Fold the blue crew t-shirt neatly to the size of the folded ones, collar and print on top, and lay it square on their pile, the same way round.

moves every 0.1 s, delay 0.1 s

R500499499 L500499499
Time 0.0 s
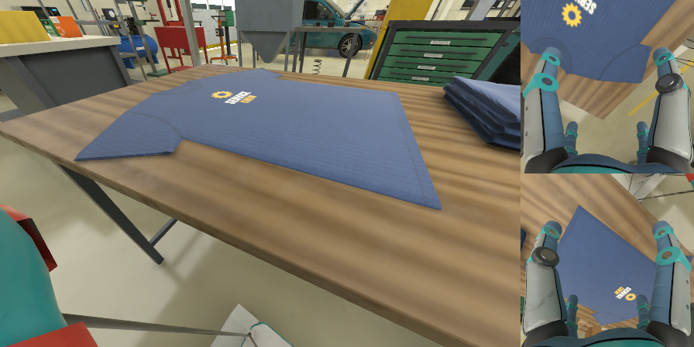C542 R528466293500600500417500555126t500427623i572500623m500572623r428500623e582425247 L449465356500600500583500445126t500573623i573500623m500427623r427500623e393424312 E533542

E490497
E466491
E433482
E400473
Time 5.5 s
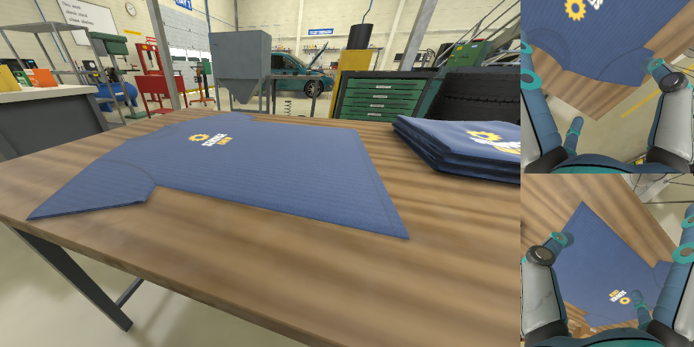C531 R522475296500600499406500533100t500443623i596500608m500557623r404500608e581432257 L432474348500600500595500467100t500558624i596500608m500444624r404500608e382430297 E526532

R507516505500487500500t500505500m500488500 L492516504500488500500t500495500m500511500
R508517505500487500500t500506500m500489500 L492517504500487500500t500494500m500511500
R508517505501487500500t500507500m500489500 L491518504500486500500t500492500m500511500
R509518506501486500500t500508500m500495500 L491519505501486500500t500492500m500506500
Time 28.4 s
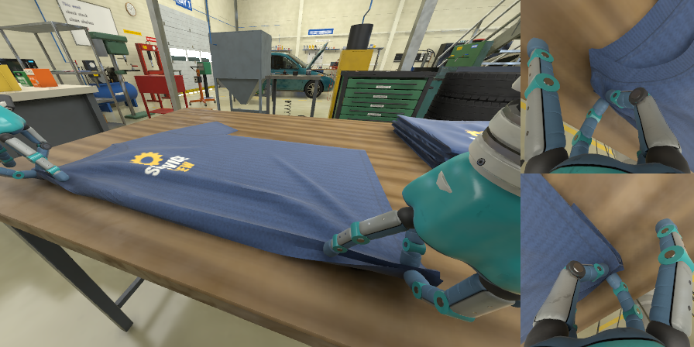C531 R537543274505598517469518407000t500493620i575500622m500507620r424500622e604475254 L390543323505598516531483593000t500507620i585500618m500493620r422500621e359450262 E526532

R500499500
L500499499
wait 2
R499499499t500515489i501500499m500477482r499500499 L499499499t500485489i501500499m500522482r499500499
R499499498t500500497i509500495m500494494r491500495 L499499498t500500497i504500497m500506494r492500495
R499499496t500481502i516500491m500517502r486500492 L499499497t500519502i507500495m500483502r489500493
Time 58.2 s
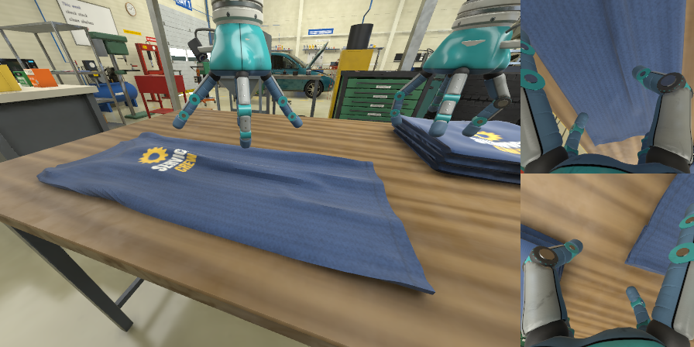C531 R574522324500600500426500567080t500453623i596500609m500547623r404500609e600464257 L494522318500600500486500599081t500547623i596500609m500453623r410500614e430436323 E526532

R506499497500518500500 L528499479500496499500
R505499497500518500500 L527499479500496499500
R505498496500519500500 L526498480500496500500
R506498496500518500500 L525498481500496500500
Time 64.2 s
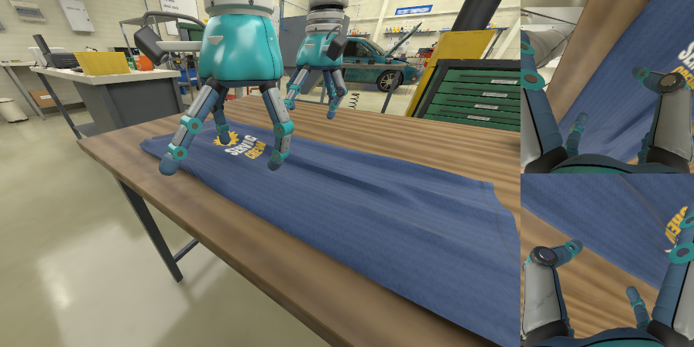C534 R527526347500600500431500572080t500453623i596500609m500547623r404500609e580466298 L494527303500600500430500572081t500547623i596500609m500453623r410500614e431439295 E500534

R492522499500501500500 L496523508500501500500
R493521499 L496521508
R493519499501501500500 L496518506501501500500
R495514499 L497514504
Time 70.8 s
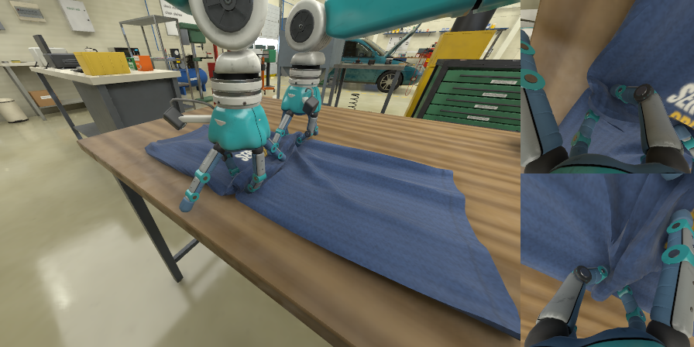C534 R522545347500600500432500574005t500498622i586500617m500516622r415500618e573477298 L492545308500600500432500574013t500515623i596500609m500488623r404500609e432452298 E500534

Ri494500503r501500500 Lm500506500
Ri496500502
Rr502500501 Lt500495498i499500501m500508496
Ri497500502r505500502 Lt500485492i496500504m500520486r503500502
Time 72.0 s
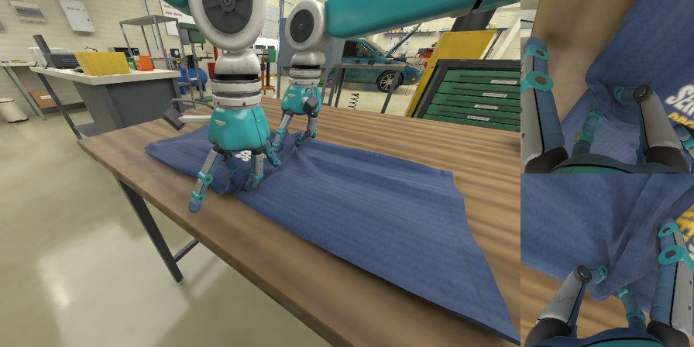C534 R522545347500600500432500574005t500498622i577500621m500516622r424500622e573477298 L492545308500600500432500573005t500513622i585500617m500495622r416500618e432452298 E500534

Li495500503
Li495500503r499500499
Li495500502
Li497500501
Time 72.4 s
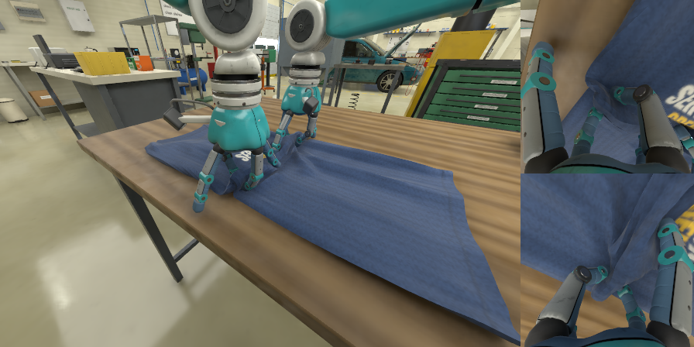C534 R522545347500600500432500574005t500498622i577500621m500516622r425500622e573477298 L492545308500600500432500573005t500513622i579500620m500495622r417500619e432452298 E500534

hold
Li498500501
hold
hold
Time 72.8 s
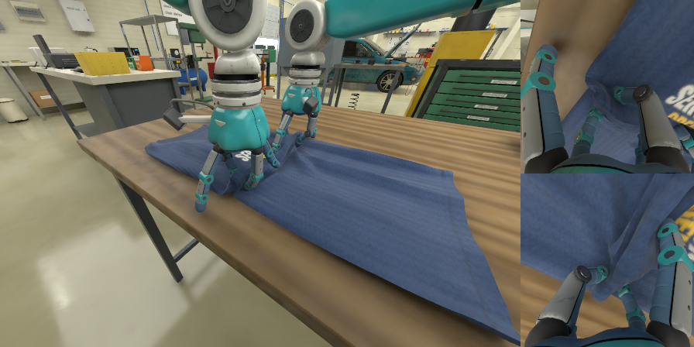C534 R522545347500600500432500574005t500498622i576500622m500516622r425500622e573477298 L492545308500600500432500574005t500513622i576500622m500495622r418500619e432452298 E500534

hold
hold
hold
hold
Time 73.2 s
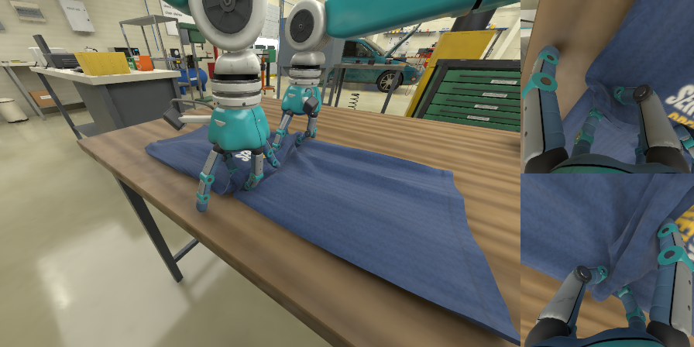C534 R522545347500600500432500574005t500498622i576500622m500516622r425500622e573477298 L492545308500600500432500574005t500513622i575500622m500495622r418500619e432452298 E500534

hold
hold
hold
hold
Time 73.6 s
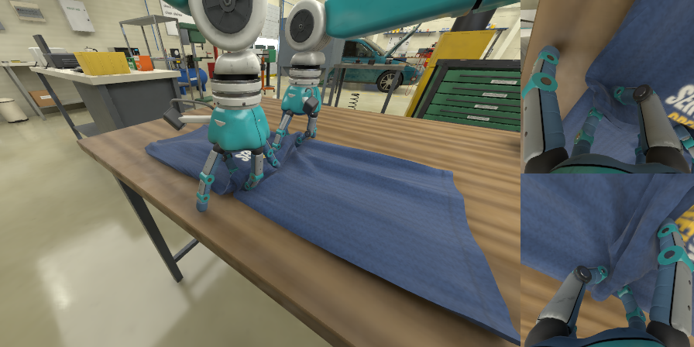C534 R522545347500600500432500574005t500498622i576500622m500516622r425500622e573477298 L492545308500600500432500574005t500513622i575500622m500495622r418500619e432452298 E500534

hold
hold
hold
hold
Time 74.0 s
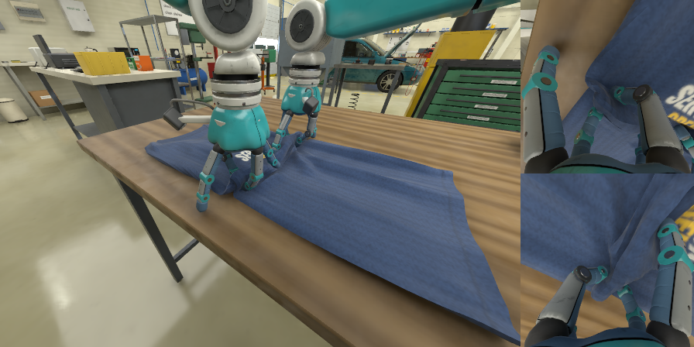C534 R522545347500600500432500574005t500498622i576500622m500516622r425500622e573477298 L492545308500600500432500574005t500513622i575500622m500495622r418500619e432452298 E500534

R501496500500499500500 L499497498
R501490500 L499491498500498500500
R501485500500498500500e503489500 L500485499500497500500
R500481499500497500500 L500482499500497500500
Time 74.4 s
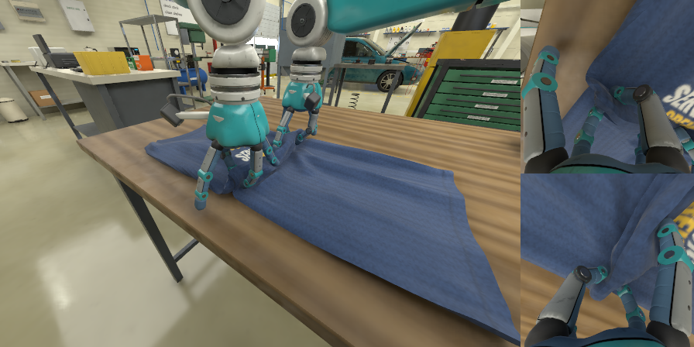C534 R522542347500600500432500573005t500498622i576500622m500516622r425500622e574476298 L492543308500600500431500572004t500513622i575500622m500495622r419500620e432451298 E500534

R500479499500497500500 L500480498500498500500
R500479499500497500500 L500478498500497500500
R500477499500497500500 L500477499500497500500
R500475499500497500500 L499476499500497500500
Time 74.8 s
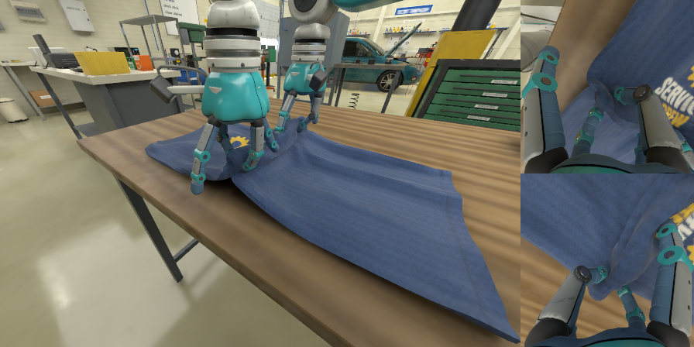C534 R522534347500600500428500570005t500498622i576500622m500516622r425500622e575472298 L492534308500600500428500569004t500513622i575500622m500495622r419500620e430446297 E500534

R500475499500497500500 L499475499500497500500
R500475499500497500500 L500474499500497500500
R501474499501497500500 L500474499500498501500
R501473499501497501500 L500474499501498501500
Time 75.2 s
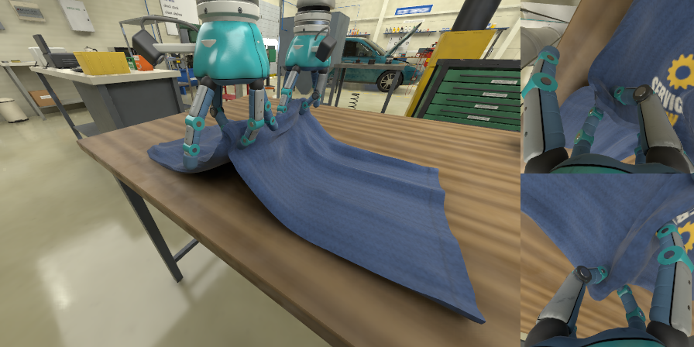C534 R522524347500600500425500567005t500498622i576500622m500516622r425500622e575467298 L492524308500600500425500566004t500513622i575500622m500495622r419500620e428440295 E500534

R500473499502497502500 L500474498501497502500
R500474499502498502500e506486499 L500474498502497503500
R501475499502498502500e505485498 L501475499502498503500m500529475
R501476499502498503500 L500476499502498503500
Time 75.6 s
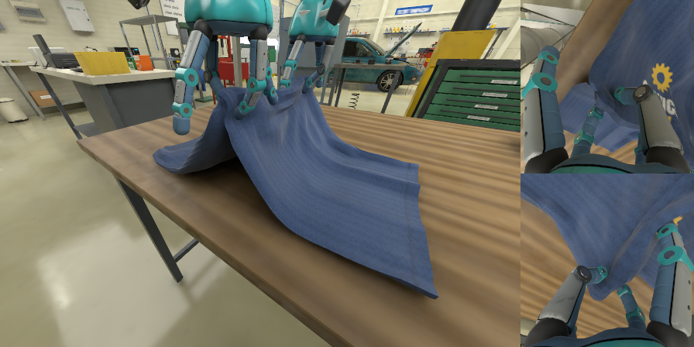C534 R523513348497600503423496564005t500498622i576500622m500516622r425500622e577461298 L492514308497600502423496564004t500513622i575500622m500495622r419500620e428434292 E500534

R500477499502498503500 L500477499502498503500
R500477499502498503500 L500478499503498503500
R500479499502498503500 L500480498502499503500
R501481499502499503500 L500481498502499503500
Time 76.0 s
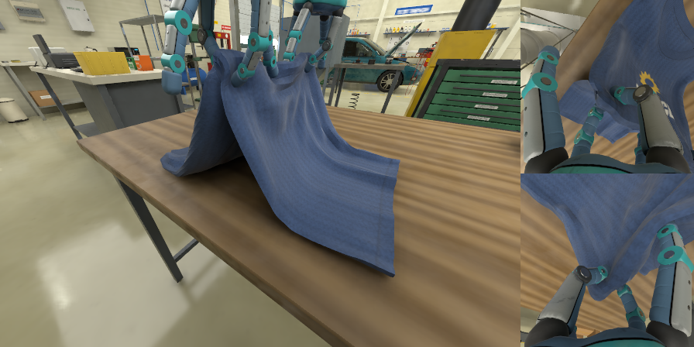C534 R523504348493600505422491562005t500498622i576500622m500516622r425500622e580456297 L492504308492600506422491561004t500513622i575500622m500495621r419500620e429428289 E500534

R500484499502499503500 L500484499502499502500
R500486499502499502500 L500486499502499502500
R500491499 L500491499
hold
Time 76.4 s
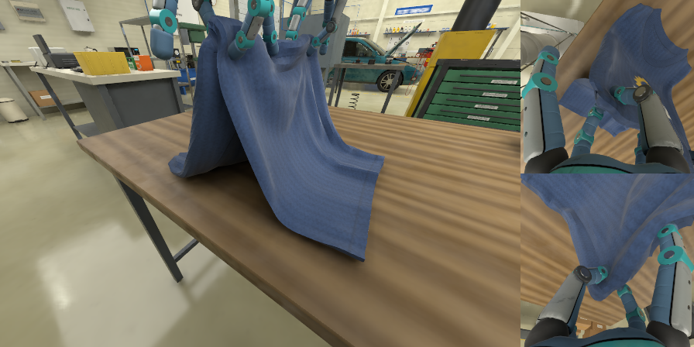C534 R523498348489599508421487560005t500498622i576500622m500516622r425500622e582454296 L492498308489599508421487560004t500513622i575500622m500495621r419500620e430424287 E500534

hold
hold
hold
hold
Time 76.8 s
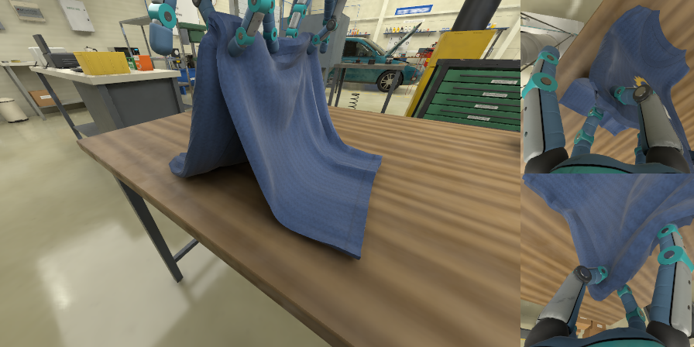C534 R523498348489599508421487560005t500498622i576500622m500516622r425500622e582453296 L492498308489599508421487560004t500513622i575500622m500495621r419500620e430424287 E500534

hold
hold
hold
hold
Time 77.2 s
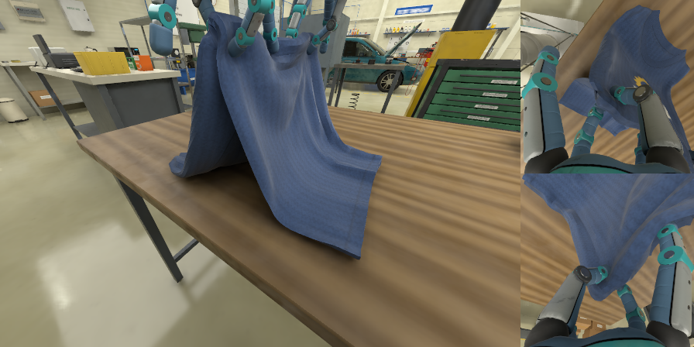C534 R523498348489599508421487560005t500498622i576500622m500516622r425500622e582453296 L492498308489599508421487560004t500513622i575500622m500495621r419500620e430424287 E500534

R501492499501500501500 L500493498501500501500
R501486499502500502500 L500486498502500502500
R501480499503500503500 L500481498503500503500
R501478499503500504500 L499479498503500504500
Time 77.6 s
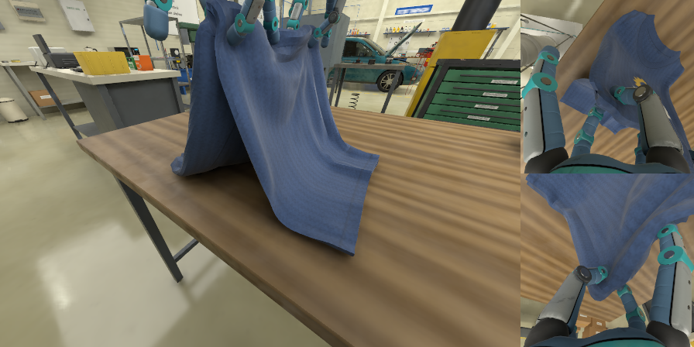C534 R523495348487599510422484560005t500498622i576500622m500516622r425500622e583452296 L492495308487599510422484560004t500513622i575500622m500496621r419500620e431422286 E500534

R501476500503500504500 L500476498503500504500
R501475499503500504500e507488495 L500475498503499504500
R501474499504500505500 L500474498503499505500
R501472499504500505500 L500473498503500505500
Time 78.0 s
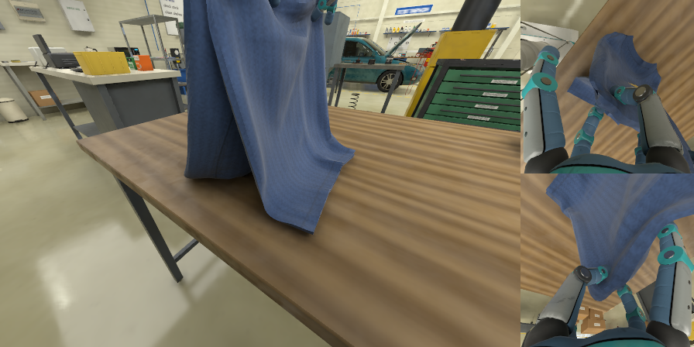C534 R523485348482597514423477560005t500498622i576500622m500516622r425500622e585448294 L491485307482597514423477559004t500513622i575500622m500496621r419500620e432418283 E500534

R501471499504499505500 L500472498504500505500
R501471499504500505500 L499471498504500505500
R500471499504500505500 L499471498504500505500
R500471499504500505500 L500472498504500505500
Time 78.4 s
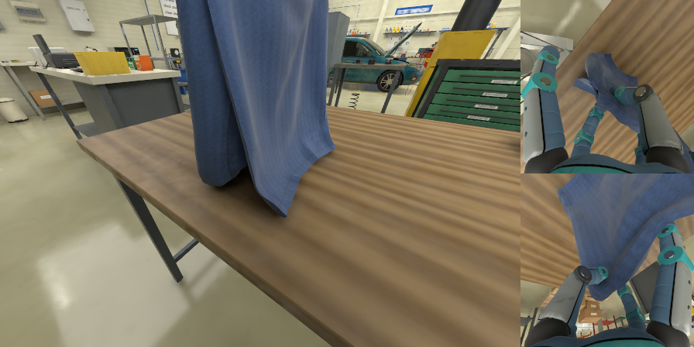C534 R523473348475595520425468558005t500498622i576500622m500516623r425500622e588444292 L491474307475595519425468558004t500514622i575500622m500496621r419500620e435413278 E500534

R500474500504500505500m500467476 L500474498504500505500e509488487
R500474500504500505500 L499474499504500505500
R500476500504499505500 L499476499504500505500
R499478500503499505500 L499479499503499505500
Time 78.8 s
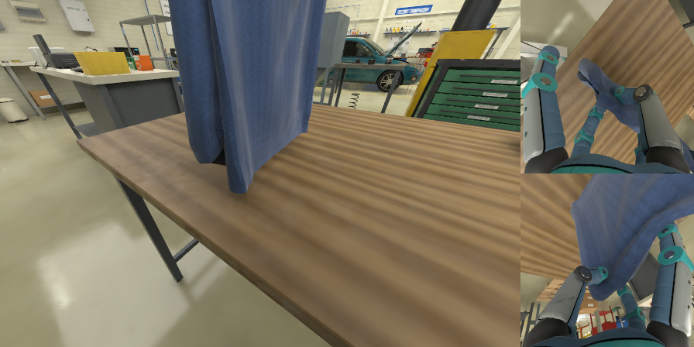C534 R523462349468591525428459556005t500498622i576500622m500516623r425500622e589441291 L490463307468591525428459556004t500514623i575500622m500496621r419500620e439408273 E500534

R499481500503500504500 L499481500503499504500
R500483499503501503500 L498484500503500503500
R501487497502503502500e504493496 L496488501502503503500
R502490496502505502500e507493495 L494491503502506502500m500527477
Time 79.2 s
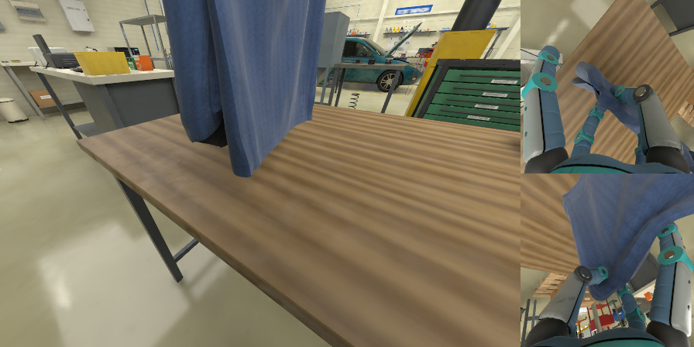C534 R522455349463588529431453555005t500499622i576500622m500517623r425500622e590439290 L490456308463588529430453554004t500514623i575500622m500497620r419500620e441405270 E500534

R504492495502507502500 L492492505502508502500
R504491495502509503500 L491491506502509502500
R504490494502510503500 L491490507502510502500
R505489493503511503500 L490489507503511503500
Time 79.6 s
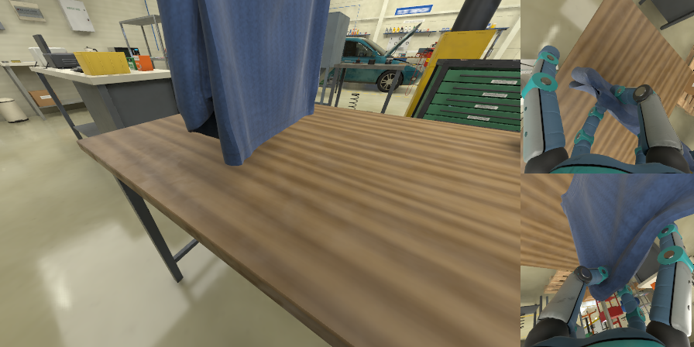C534 R524452348464586536439449561005t500499621i576500622m500517623r425500622e593437288 L486453311464586535439450561004t500514623i575500622m500497620r419500620e438404269 E500534

R504488492503512502500 L490489508503512503500
R504487491503513502500 L489487509504513502500
R503487491504513503500 L489487511504513502500
R503487491504513503500 L489487511504513503500t500476484
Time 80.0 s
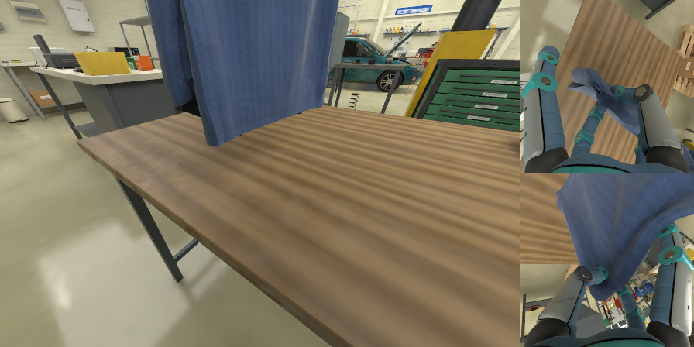C534 R526448345469583545453445569005t500499621i576500622m500517623r425500622e597434285 L482448315469583546452445568004t500514623i575500622m500497620r419500620e431403269 E500534

R503487490504514502500 L490487512504514503500
R502488489504514502500 L490488512504514502500
R501492489504514502500 L490492512504514501500
R501496490504514502500 L492496513504514501500
